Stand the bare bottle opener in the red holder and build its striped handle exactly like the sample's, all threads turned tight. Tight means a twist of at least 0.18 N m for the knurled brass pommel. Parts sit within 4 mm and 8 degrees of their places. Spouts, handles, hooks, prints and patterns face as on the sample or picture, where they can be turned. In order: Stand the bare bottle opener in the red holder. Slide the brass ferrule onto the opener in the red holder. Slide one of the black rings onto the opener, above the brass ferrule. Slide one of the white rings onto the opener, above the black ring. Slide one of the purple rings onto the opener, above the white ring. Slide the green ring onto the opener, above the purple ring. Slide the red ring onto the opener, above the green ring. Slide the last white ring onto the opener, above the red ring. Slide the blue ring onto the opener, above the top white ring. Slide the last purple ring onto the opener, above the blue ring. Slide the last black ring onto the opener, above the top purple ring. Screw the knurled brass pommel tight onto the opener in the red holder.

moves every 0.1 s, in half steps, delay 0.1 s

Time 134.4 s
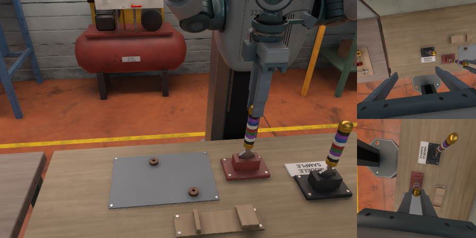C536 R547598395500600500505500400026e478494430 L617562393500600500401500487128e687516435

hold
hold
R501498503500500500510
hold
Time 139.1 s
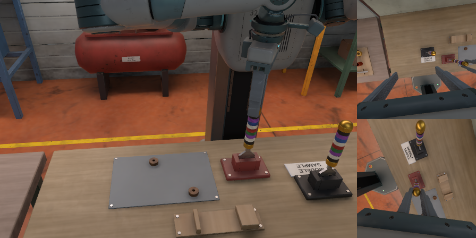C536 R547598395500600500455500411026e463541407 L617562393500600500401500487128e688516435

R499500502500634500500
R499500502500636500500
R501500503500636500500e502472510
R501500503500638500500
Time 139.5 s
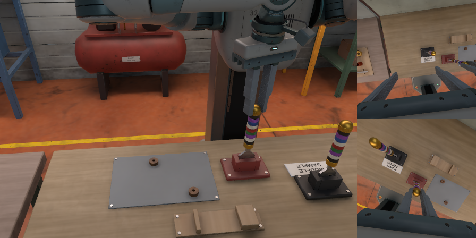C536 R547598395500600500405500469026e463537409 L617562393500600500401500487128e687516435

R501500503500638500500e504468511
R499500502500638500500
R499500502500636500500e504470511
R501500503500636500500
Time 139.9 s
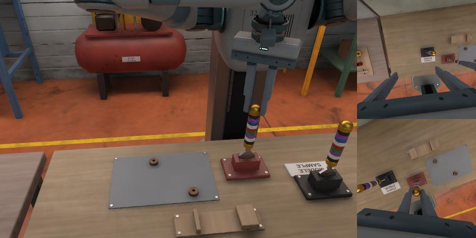C536 R547598395500600500414500551026e463531411 L617562393500600500401500487128e687516435

R501500503502636501500e508466512
R501500503502638501500
R501500503502632501500
R501500503500606500500e507474509
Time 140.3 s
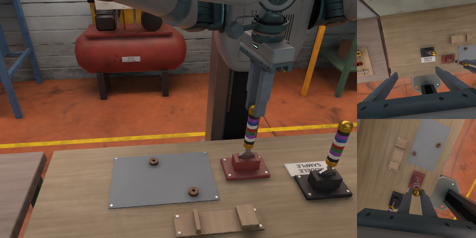C536 R547599395500600500479500598026e464525413 L617562393500600500401500487128e687516435

R499500502500576500500
R499500502500556500500
R501500503500548500500
R501500503500546500500
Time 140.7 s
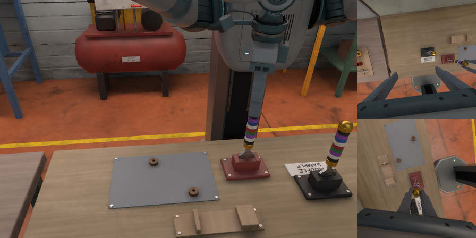C536 R547599395500600500533500594026e464521415 L617562393500600500401500487128e687516435

R501500503500550500500
R501500503500576500500e509478508
R501500503500604500500
R501500503500626500500e515460515
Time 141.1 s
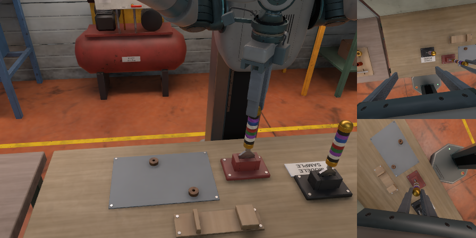C536 R547599395501600500562500578026e465519416 L617562393500600500401500487128e687516435

R501500503500634500500
R499500502502636501500e519458517
R499500502502638501500
R500500500500638500500
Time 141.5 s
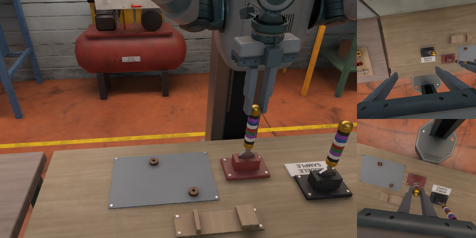C536 R547599396500600500599500511026e467512419 L617562393500600500401500487128e688516435

R501500503500638500500e527454523
R501500503500636500500
R501500503500632500500
R499498502501606503500
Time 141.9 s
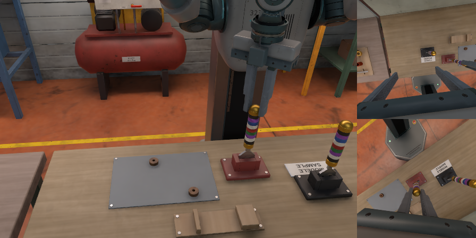C536 R547599395501600500575499433026e471503424 L617562393500600500401500487128e687516435

R499498502501576503500
R499498502502556501500
R501498503500548500500e519480511
R499498502500496500500
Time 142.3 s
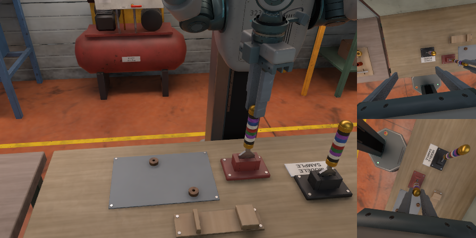C536 R547599395500600500529500404026e475498427 L617562393500600500401500487128e687516435

hold
hold
hold
hold
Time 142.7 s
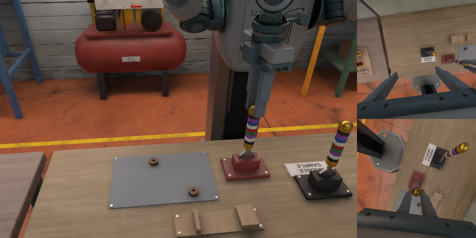C536 R547599395500600500530500405026e475498427 L617562393500600500401500487128e687516435

R501498503500510500490
R499498502500520500500
R499498502500528500500
R499498502500532500500
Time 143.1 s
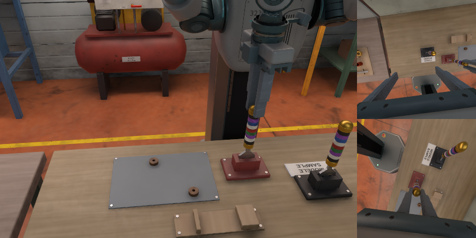C536 R547599395500600500526500403026e475497428 L617562393500600500401500487128e687516435

R499498502500532500500
R501498503500530500500
R501498503500522500500
hold
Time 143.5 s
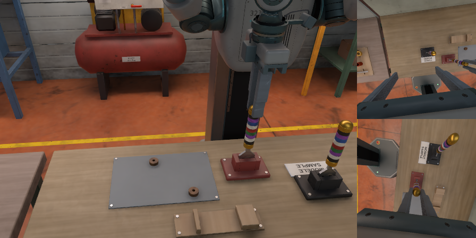C536 R547599395501600500508500400026e477495429 L617562393500600500401500487128e687516435

hold
hold
R499498502500516500500
R499498502500526500500
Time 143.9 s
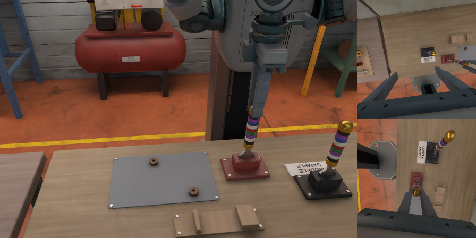C536 R547599395500600500503500400026e477495429 L617562393500600500401500487128e687516435

R499498502500526500500
hold
hold
hold
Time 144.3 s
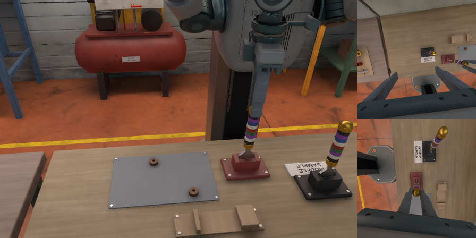C536 R547599395500600500491500400026e478493430 L617562393500600500401500487128e687516435

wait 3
R498498504
hold
hold
R499498502500502500519
hold
R499498502
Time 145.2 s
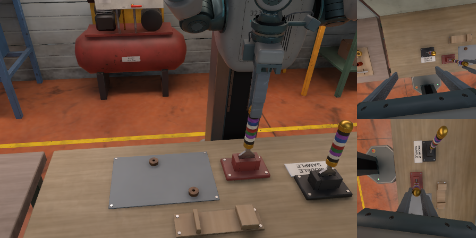C536 R547599395501600500491500400044e478493430 L617562393500600500401500487128e687516435

hold
R499490502500500500510
R499472502
R499442502500500500525
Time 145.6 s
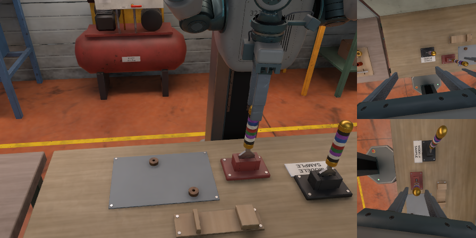C536 R547598395501600500490500400055e478493430 L617562393500600500401500487128e687516435

R501410503
R501402503499500502510
R501416503
R501444503
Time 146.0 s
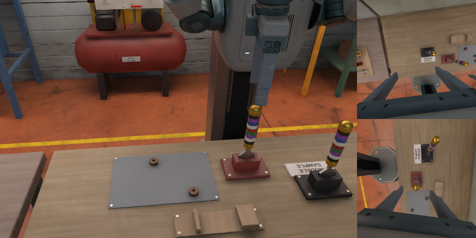C536 R547584395500600500490500400090e476490435 L617562393500600500401500487128e687516435

R499472502
hold
hold
hold
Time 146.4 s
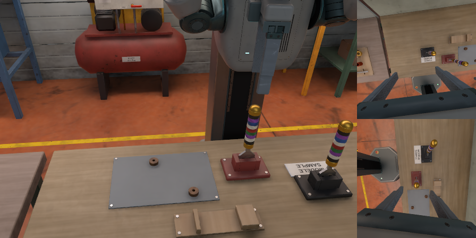C536 R547579395500600500490500400090e476488438 L617562393500600500401500487128e687516435

hold
R501498503
hold
hold
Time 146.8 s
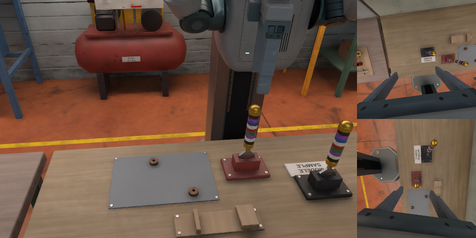C536 R547579395500600500490500400090e476488438 L617562393500600500401500487128e687516435

hold
hold
hold
hold
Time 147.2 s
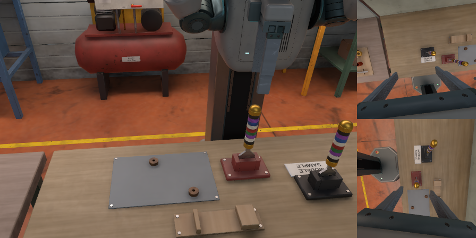C536 R547579395500600500490500400090e476488438 L617562393500600500401500487128e687516435

done
